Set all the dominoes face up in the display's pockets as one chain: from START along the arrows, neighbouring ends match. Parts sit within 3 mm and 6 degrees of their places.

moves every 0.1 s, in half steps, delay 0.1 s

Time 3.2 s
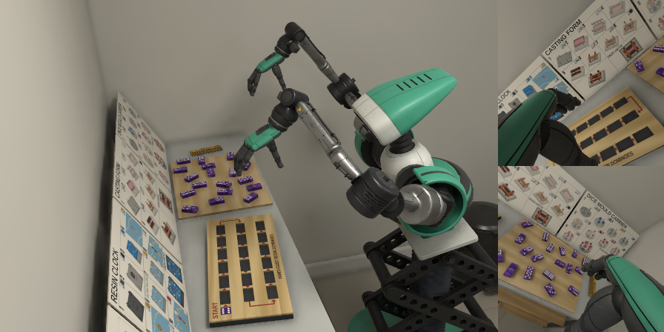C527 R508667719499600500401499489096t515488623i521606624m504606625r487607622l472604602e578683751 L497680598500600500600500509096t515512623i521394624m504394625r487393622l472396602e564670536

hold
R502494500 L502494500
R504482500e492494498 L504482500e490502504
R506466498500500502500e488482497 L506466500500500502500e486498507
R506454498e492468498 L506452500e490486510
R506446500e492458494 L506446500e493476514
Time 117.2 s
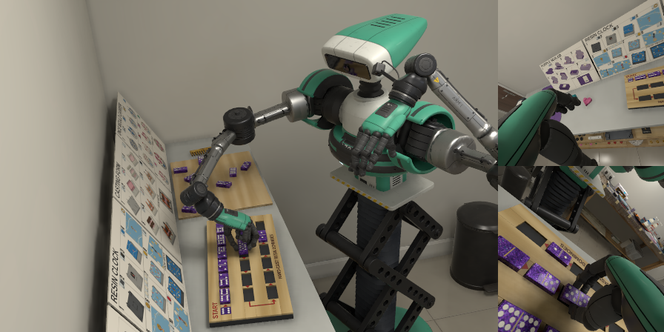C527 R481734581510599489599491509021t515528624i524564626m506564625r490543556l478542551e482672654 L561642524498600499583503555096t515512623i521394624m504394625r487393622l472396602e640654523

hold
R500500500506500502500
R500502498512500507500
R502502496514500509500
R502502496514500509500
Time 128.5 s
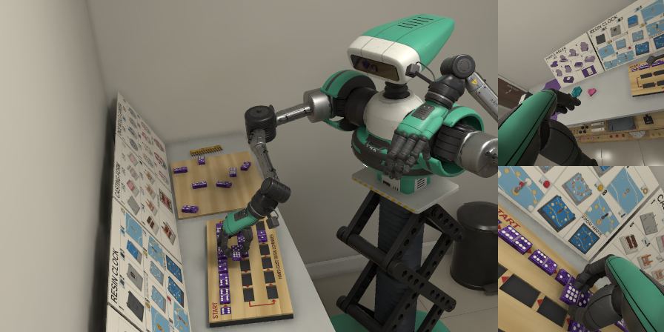C527 R478728567491599511401492491021t515527624i524563625m507564626r490543556l478542551e500670649 L581642518497600499583503555096t515512623i521394624m504394625r487393622l472396602e658654517

hold
hold
hold
R496500502
hold
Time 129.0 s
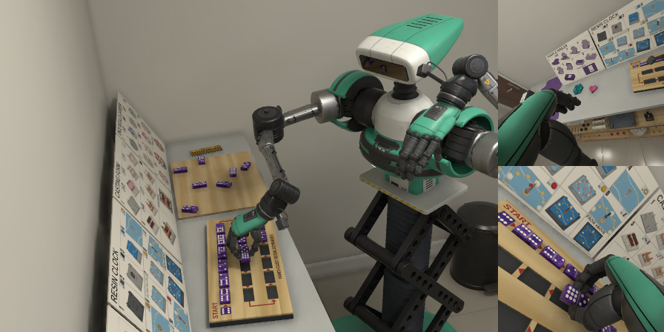C527 R482729566491599511401492491021t515527624i524563625m507564626r490543556l478542551e505670647 L584642517498600499583503555096t515512623i521394624m504394625r487393622l472396602e663655515

hold
hold
hold
R498502500
R496510498500502500500
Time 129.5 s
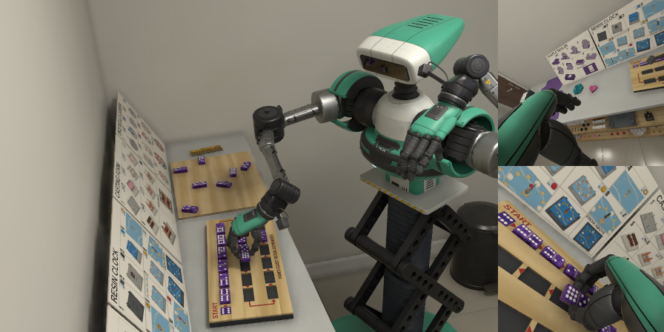C527 R482728566491599511401492491021t515527624i524563625m507564626r490543556l478542551e505670647 L585641517498600499583503555096t515512623i521394624m504394625r487393622l472396602e664654515

R496520496500504498500
R496524496
R498522498
R498516500
R500510502
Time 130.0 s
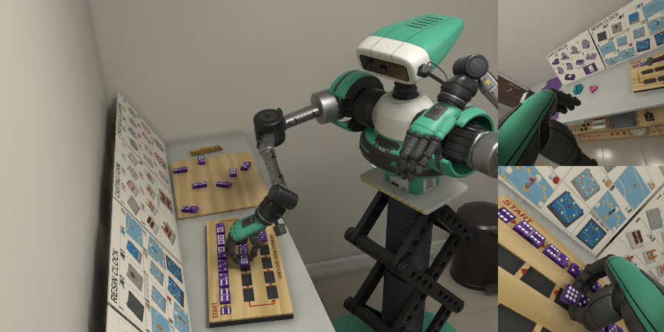C527 R481733565492599511401493493021t515527624i524563625m507564626r490543556l478542551e506672646 L585642517498600499583503555096t515512623i521394624m504394625r487393622l472396602e663654515

R500506500
R502506500
R502504498
R502504498
R500504500494500498500
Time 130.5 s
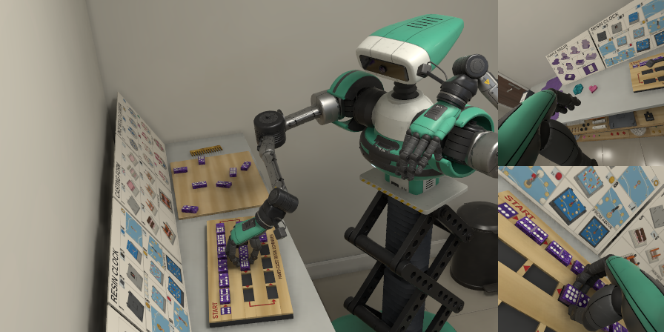C527 R481735565492599511401493493021t515527624i524563625m507564626r490543556l478542551e506674646 L585642517498600499583503555096t515512623i521394624m504394625r487393622l472396602e663654515

R498504504488500493500
R498504506486500491500
R498504506486500491500
R498504504490500494500
hold
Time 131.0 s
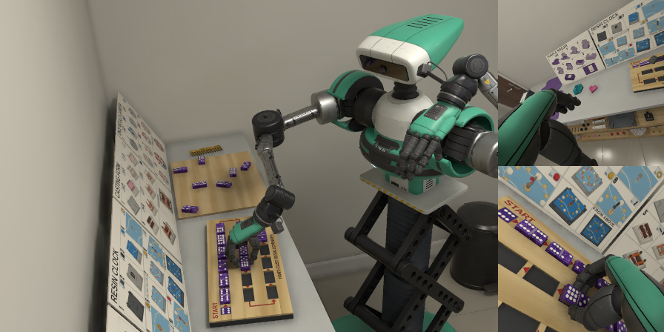C527 R481735565497600502400497493021t515527624i524563625m507564626r490543556l478542551e505675650 L585641517498600499583503555096t515512623i521394624m504394625r487393622l472396602e663654515

hold
R500502500t501510498i499495499m499495498
Rt500503499i500498499m500498499
Rt500499500i500501500m500501500
Rt500498500i500501500m500501500
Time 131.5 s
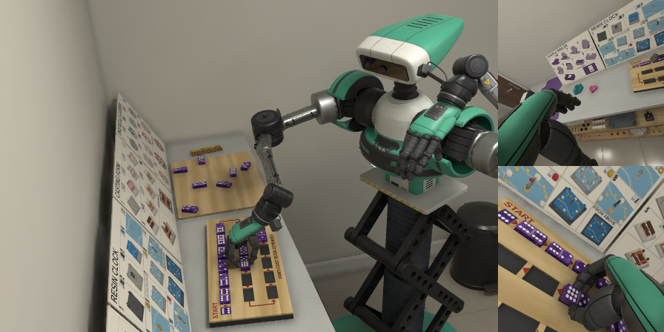C527 R481735565498600501400498493022t515527624i524564625m507564626r490543556l478542551e504675652 L585642517498600499583503555096t515512623i521394624m504394625r487393622l472396602e663655515

Rt500498500i500502500m500502500
R500500500t500497500i500502500m500502500
R500496500t500494500i500506500m500507500r500499501l500499501
R500490500t500492500i500506500r501497503l501497503
R500478500t500495500m500505499r500498506l500499504
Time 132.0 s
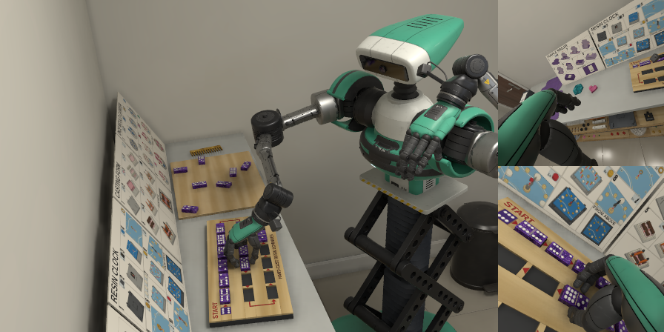C527 R481735565498600501400498493031t515523624i524569626m507570626r490542556l478541551e504675651 L585642517498600499583503555096t515512623i521394624m504394625r487393622l472396602e663655515

R500466504t500499500r500499504l500499503e496480506
R495466516t500502500r500500503l500500506e491476518
R490474534r500500502l501499504
R485488557r500500502l501500504
R478494579r500500502
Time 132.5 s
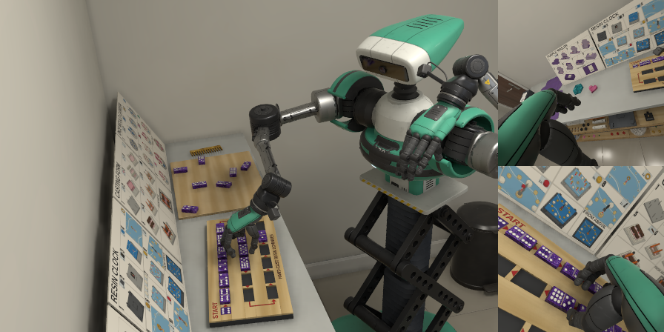C527 R480728570498600500400498493036t515521624i524572625m507573625r490540562l478539558e503671655 L585642517498600499583503555096t515512623i521394624m504394625r487393622l472396602e663655515

R473500601r500500502
R472500617500502498500r500500502e493492612
R474500623r500500502e502488618
R476500623e512490619
R478500623500502500500e522492617
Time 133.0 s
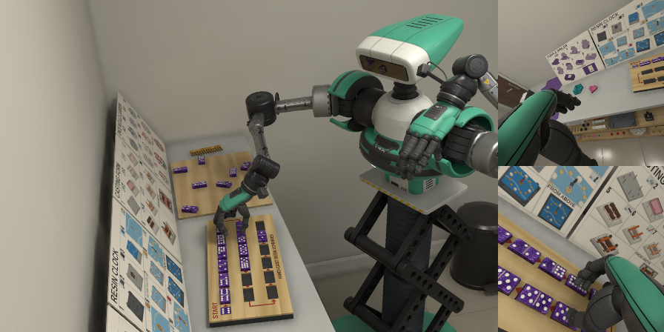C527 R473728597498600500400498494036t515521624i524572625m507573625r490540565l479539559e500670681 L585641517498600499583503555096t515512623i521394624m504394625r487393622l472396602e663655515

R480502623
R480498623
R482500623
R486500623500502498500
R490500624
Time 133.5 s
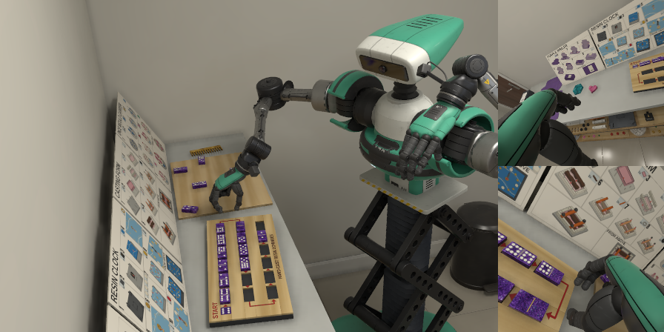C527 R468728629497600500400497495036t515521624i524572625m507573625r490540566l479539559e510668711 L585641517498600499583503555096t515512623i521394624m504394625r487393622l472396602e663655515

R492498624
R492500626500502500500
R494500626
R498500624500502500500
R500500624e599490557
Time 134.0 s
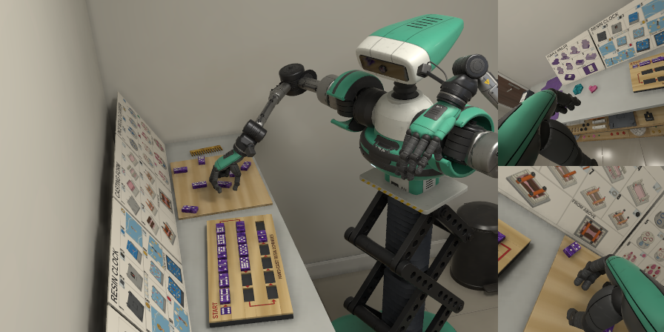C527 R466728662497600500400497496036t515521624i524572625m507573625r490540566l479539559e531664734 L585641517498600499583503555096t515512623i521394624m504394625r487393622l472396602e663655515

R502500624500502500500e600490547
R504500624498502500500e596492535
R506500622e591486526
R509506611500502500500e577488518
R507512594e560488511
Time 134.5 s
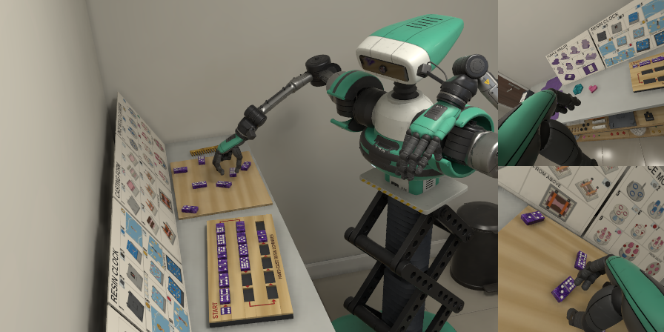C527 R468728693497600500400497497036t515521624i524572625m507573625r490540566l479539559e556661746 L585641517498600499583503555096t515512623i521394624m504394625r487393622l472396602e663655515

R506518574500502500500
R503518556
R502516534
R503514518
R502510508
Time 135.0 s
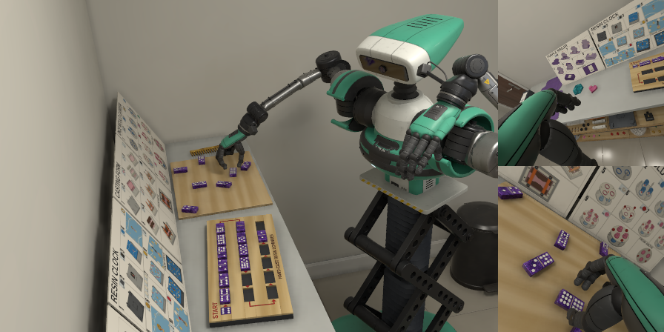C527 R469732709497600500400497498036t515521624i524572625m507573625r490540566l479539559e566659747 L585641517498600499583503555096t515512623i521394624m504394625r487393622l472396602e663655515

hold
hold
R500500498
hold
hold
R500506500
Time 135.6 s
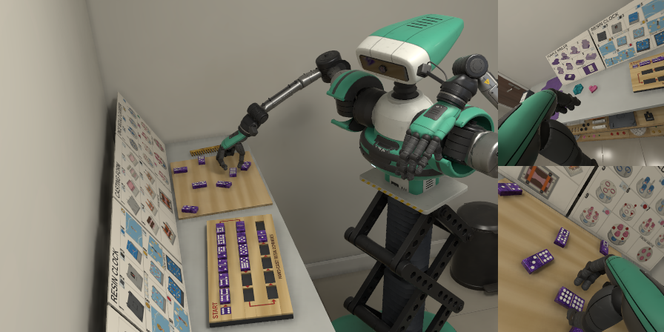C527 R469733709497600500400497498036t515521624i524572625m507573625r490540566l479539559e566659747 L585641517498600499583503555096t515512623i521394624m504394625r487393622l472396602e663654515

R502514500500502500500
R502520500
R502520498
R500516500
R500510500
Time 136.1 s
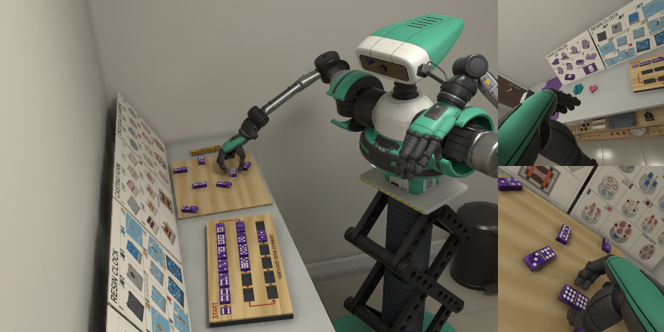C527 R469737709497600500400497499036t515521624i524572625m507573625r490540566l479539559e565659747 L585641517498600499583503555096t515512623i521394624m504394625r487393622l472396602e663654515

hold
hold
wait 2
Rt500502500i499497500m500498500
Rt500508500i499494500m500492500
Rt500510500m500490500
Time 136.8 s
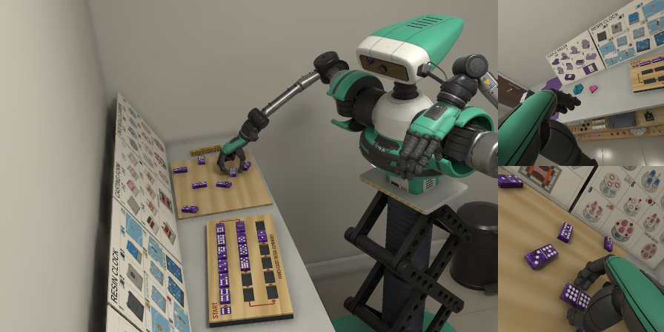C527 R469738709497600500400497499034t515522624i524571626m507572625r490540566l479539559e564660747 L585641517498600499583503555096t515512623i521394624m504394625r487393622l472396602e663654515

Rt500504500i500494500m500495500
Rt500499500i500498500m499500500
Rt501511497i500494498m499495498r500500499l500500499
Rt502524492i499490497m499489496r500500497l500500497
Rt503531488i498486495m500486494
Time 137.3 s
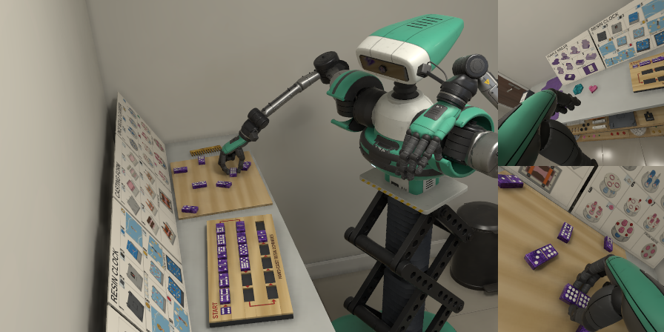C527 R469738709497600500400497499022t515528624i524565625m506565625r490540565l479539559e564660747 L585641517498600499583503555096t515512623i521394624m504394625r487393622l472396602e663654515

R500498500t503528489r500500497l501501497
R500484500i498485495m499486494r500500497l501501498
R500468498t503526490i498486495l501501498
R499462484t503525491i498487496m499487495r500500497l500500498
R498464466t502523492i498488496m500488495l500500498e494506500
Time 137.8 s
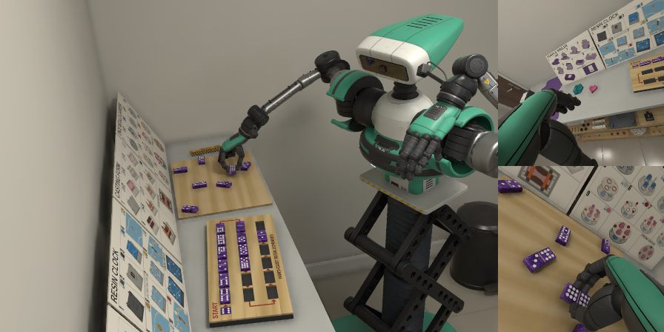C527 R469734709497600500400497499020t515530624i523565625m506565625r490540561l479540555e565659747 L585641517498600499583503555096t515512623i521394624m504394625r487393622l472396602e663654515

R495470440t502521493i499489497m500489496r500501497l500500498e474512497
R492474418500498500500t502520493l500501498e460512496
R493484394t502520494i499490497m499490496r500501498e436514489
R494492380502498500500t502519494r500501498l500501498
R494496372502498500500t501518494
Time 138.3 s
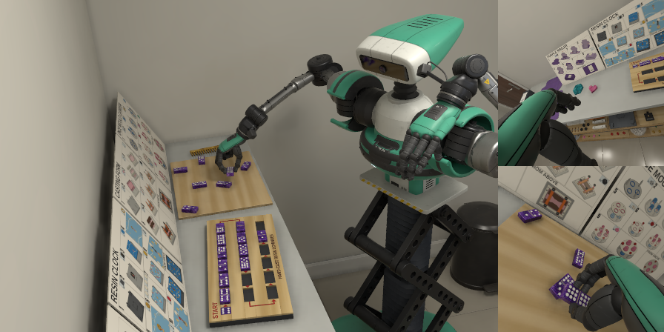C527 R468728689497600500400497498020t515529624i524565625m506565625r490541557l478541552e558661746 L585642517498600499583503555096t515512623i521394624m504394625r487393622l472396602e663654515

R496498372i499491497m500491496r499501499
R500500374502498500500r499502499
R502500374t502520494i499490497m500490496
R502498372502496502500t502521493i499489497m500489496
R504500372t502522493
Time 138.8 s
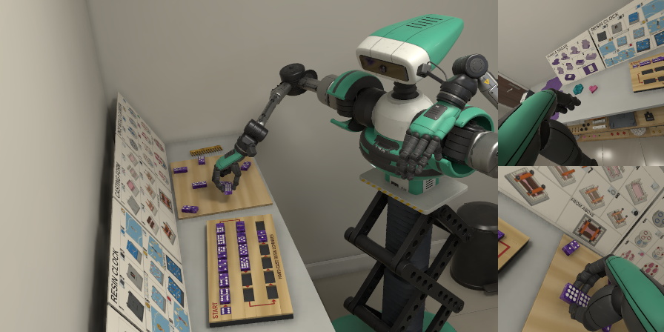C527 R467728656497600501400497497020t515529624i524565625m506565625r490543556l478542551e531665735 L585641517498600499583503555096t515512623i521394624m504394625r487393622l472396602e663655515

R508500372502498502500i498489497e409510403
R510500374504498502500
R510496374t502521493
R512498372502498502500
R514498373502498502500t502519494i499490497m499490496e450508379
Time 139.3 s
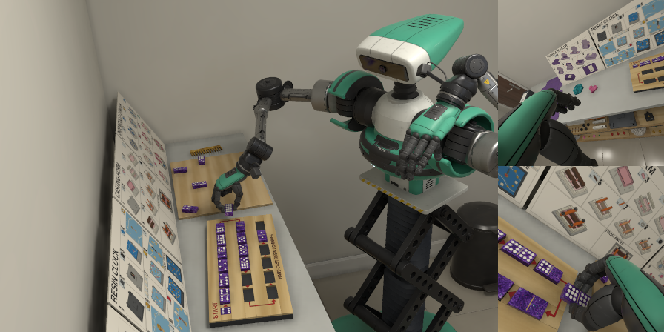C527 R469728623496600503400496495020t515529624i523565625m507565625r490543556l478542551e509668710 L585642517498600499583503555096t515512623i521394624m504394625r487393622l472396602e663654515

R518500373504498502500e460504372
R518498375504498504500e472502369
R520498373504498504500
R522498375502498504500
R526498375502498502500
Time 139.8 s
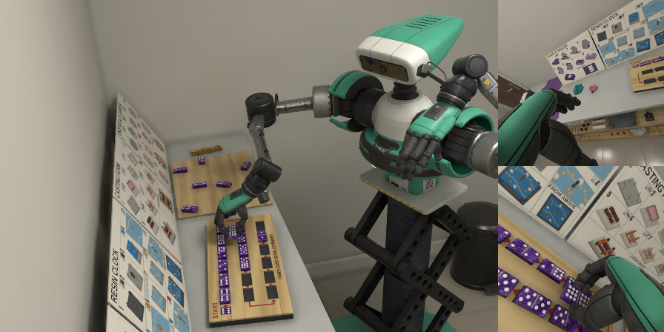C527 R474728590494600506400494493020t515529624i524565625m506565625r490543556l478542551e500669677 L585641517498600499583503555096t515512623i521394624m504394625r487393622l472396602e663655515

R526498375504498504500e522504371
R528498375e534500372
R527504389502498504500e540502388
R525510405502498504500e545508404
R518514427
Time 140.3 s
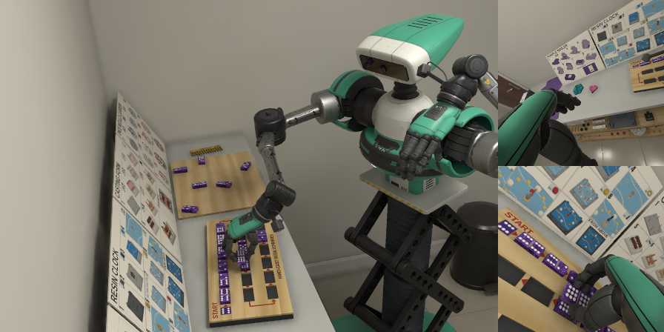C527 R481729560493599510401493492020t515529624i524565625m506565625r490543556l478542551e506671645 L585642517498600499583503555096t515512623i521394624m504394625r487393622l472396602e663654515

R513514447500498502500
R508518468500498502500
R503514482
R500508492
R500504498
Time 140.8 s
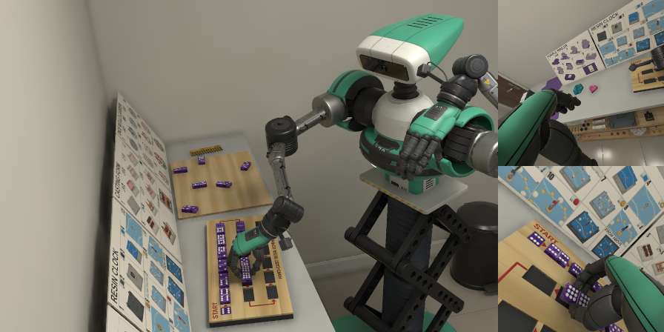C527 R483733549491599511401492491020t515529624i524565625m506565625r490543556l478542551e514674631 L585642517498600499583503555096t515512623i521394624m504394625r487393622l472396602e664654516

R500502502
hold
hold
hold
R500504502
R500508504500502498500
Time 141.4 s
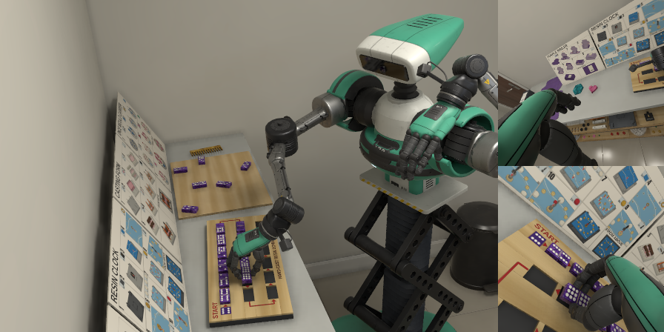C527 R483733549491599510401492491020t515529624i524565625m506565625r490543556l478542551e515674631 L585641517498600499583503555096t515512623i521394624m504394625r487393622l472396602e664654516

R500510502
R500508500
hold
R502502500
R500502500494500496500
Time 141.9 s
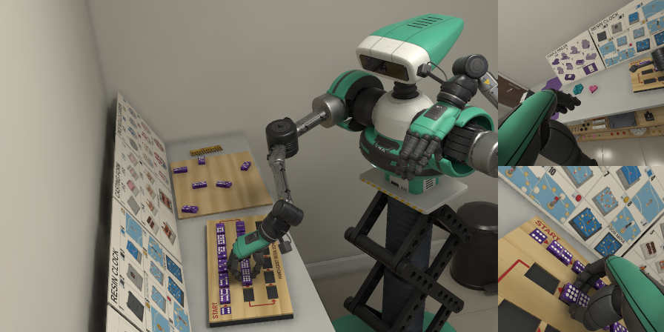C527 R483735550492599511401493492020t515529624i524565625m506565625r490543556l478542551e515675631 L585642517498600499583503555096t515512623i521394624m504394625r487393622l472396602e664654516

R500506504488500493500
R498504506484500491500
R498504506484498491500
hold
hold
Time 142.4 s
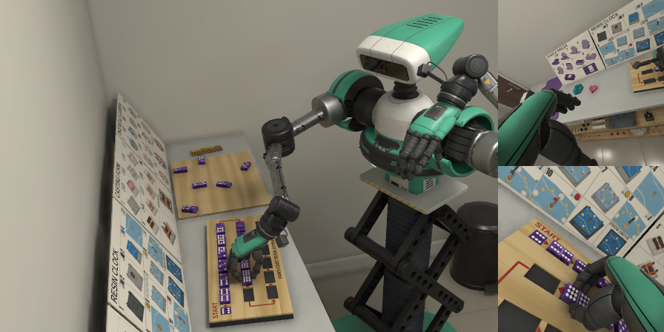C527 R483736550497600501400497492020t516529624i524565625m506565625r490543556l478542551e512676636 L585641517498600499583503555096t515512623i521394624m504394625r487393622l472396602e664654516

hold
Rt501515496i499492498m500492497
R500500500t500505499i500497499m500497499
Rt500499500i500501500m500501500
Rt500499500
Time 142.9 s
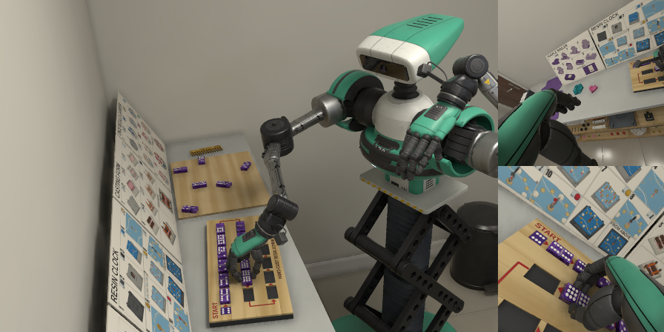C527 R483736550498600500400498492021t516529624i524565625m507565625r490543556l478542551e511676637 L585642517498600499583503555096t515512623i521394624m504394625r487393622l472396602e664654516

Rt500498500i500502500m500502500
Rt500498500i500502500m500502500
R502498500t500494500i500505500m500505500r500499501l500499501
R500492502t500493500r500499502
R500476502t500492500r500498506l500499504
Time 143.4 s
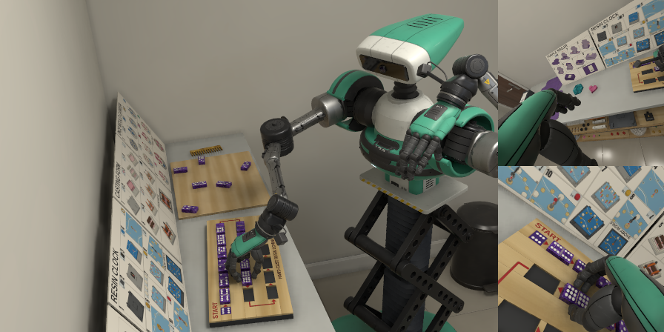C527 R483736550498600500400498492027t516526624i524569625m506569625r490543556l478542551e511676637 L585641517498600499583503555096t515512623i521394624m504394625r487393622l472396602e664654516

R498464504t500497500r500499504l501499504e492476504
R495464516t499500500r500499507l501499506
R492472534
R485484561r500499504l500499504
R480494585500500498500r500500502l500500502
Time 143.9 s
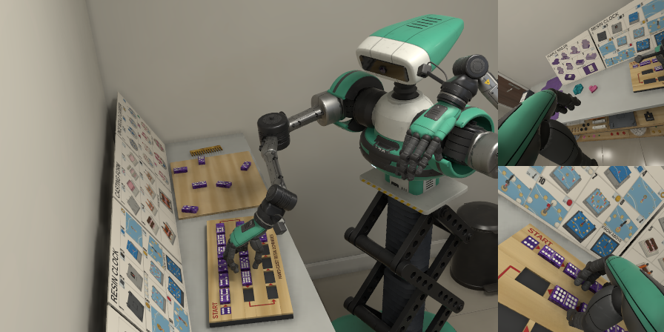C527 R482729553497600500400497492036t515521624i524572625m506572625r490541564l479540557e508672641 L585642517498600499583503555096t515512623i521394624m504394625r487393622l472396602e663655515

R475500607
R470500621r500500501e470494619
R468502629e480492627
R470500631e490490628
R472502631502498498500e502492628
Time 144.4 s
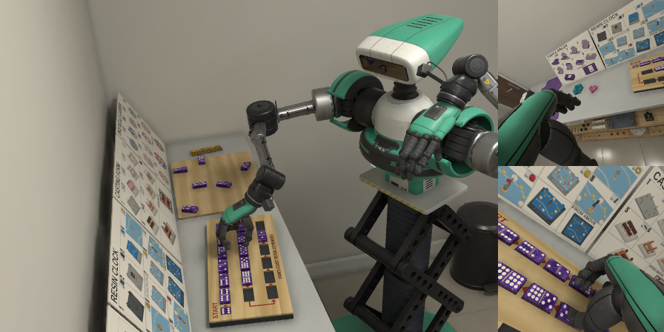C527 R476728580497600499400497492036t515521624i524572625m506572625r490540566l478539559e500671668 L585641517498600499583503555096t515512623i521394624m504394625r487393622l472396602e663654515

R470502629e512490625
R468500629e524490623
R468502629500500498500e536490622
R468498629
R470500629
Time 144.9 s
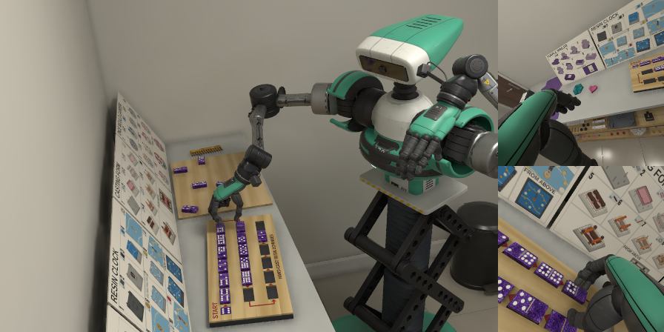C527 R468728613497600499400497491036t515521624i524572625m506572625r490540566l478539559e505669700 L585641517498600499583503555096t515512623i521394624m504394625r487393622l472396602e663655515

R470500627
R470500627500498500500
R470500627
R468500627
R468498627
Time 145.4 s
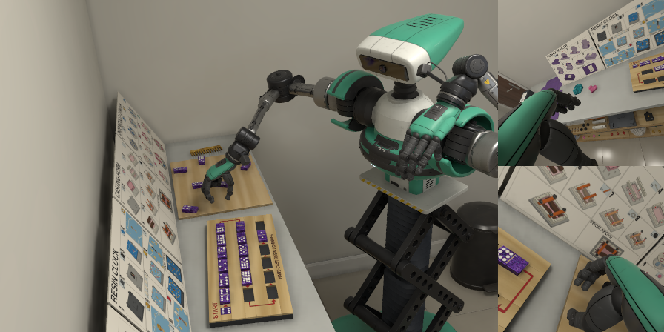C527 R460728646497600500401497489036t515521624i524572625m506572625r490540566l478539559e521666726 L585642517498600499583503555096t515512623i521394624m504394625r487393622l472396602e664654516

R468500629
R468500629e566492547
R468500627498498500500e562498537
R468500627
R468500629
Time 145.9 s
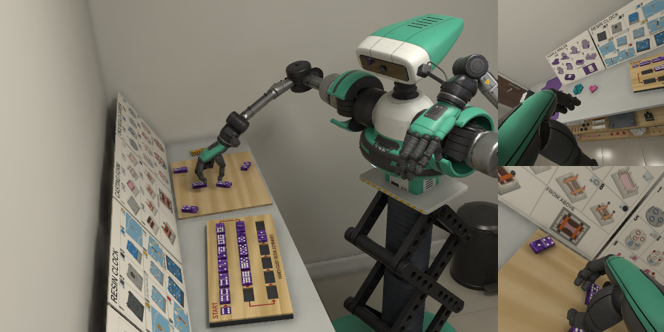C527 R452728679497600500401497489036t515521624i524572625m506572625r490540566l478539559e539664739 L585642517498600499583503555096t515512623i521394624m504394625r487393622l472396602e663655515

R470500629
R470498629
R468500629
R468500627e504508502
R470506613502498502500
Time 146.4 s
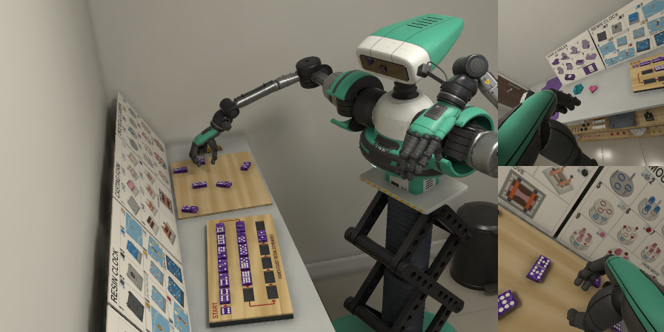C527 R444728712498600499401498488036t515521624i524572625m506572625r490540566l478539559e547662743 L585641517498600499583503555096t515512623i521394624m504394625r487393622l472396602e664654515

R475512597
R482518575
R485516557
R492516536
R495512520
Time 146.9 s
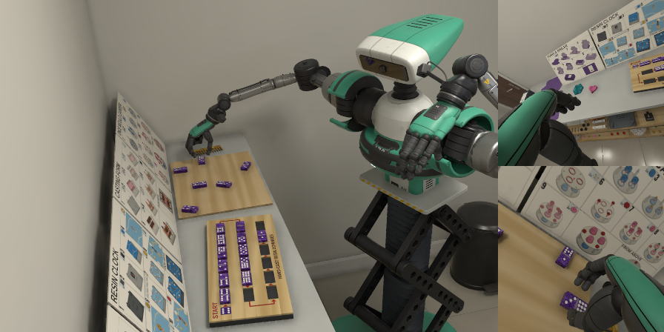C527 R438731736497600499401497487036t515521624i524572625m506572625r490540566l478539559e545664742 L585641517498600499583503555096t515512623i521394624m504394625r487393622l472396602e663655515

R498510508
hold
hold
hold
R502500500
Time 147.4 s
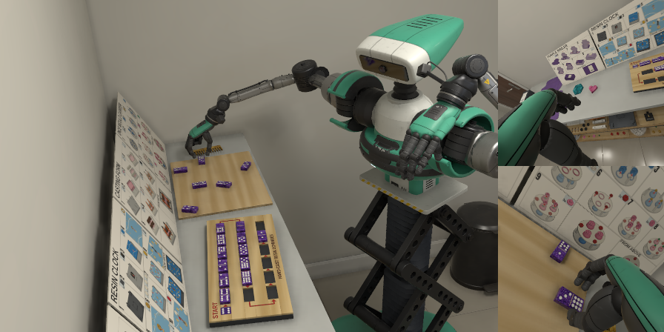C527 R438733738497600500401497487036t515521624i524572625m506572625r490540566l478539559e543664741 L585641517498600499583503555096t515512623i521394624m504394625r487393622l472396602e663655515

R502502500
R502508498
R502514498
R502520498
R500522500
R500516500
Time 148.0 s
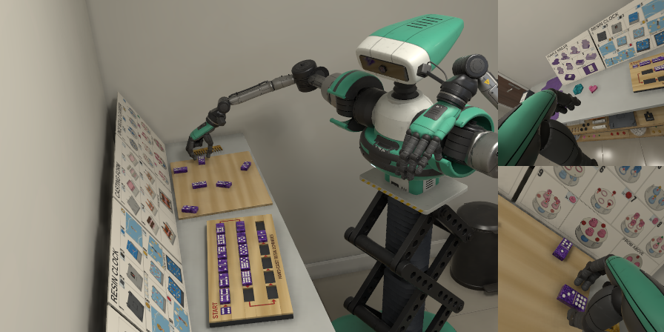C527 R438736738497600499401497487036t515521624i524572625m506572625r490540566l478539559e543664741 L585641517498600499583503555096t515512623i521394624m504394625r487393622l472396602e663655515

R500510500
hold
hold
hold
Rt500505500i500495500m500495500
R500498500t500510500
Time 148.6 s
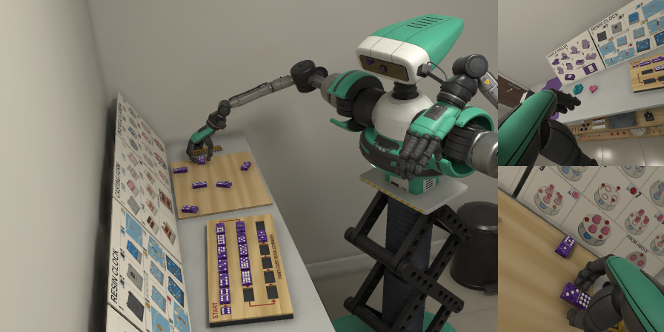C527 R438738738497600500401497487036t515521624i524572625m506572625r490540566l478539559e542664741 L585641517498600499583503555096t515512623i521394624m504394625r487393622l472396602e663655515

Ri500494500m500495500
Rt500503500i500494500m500495500
Rt501503499i499497499m500497499
Rt502516495i498491497m499492496r500500498l501500498
Rt504529489i498488495m499488494r500500497
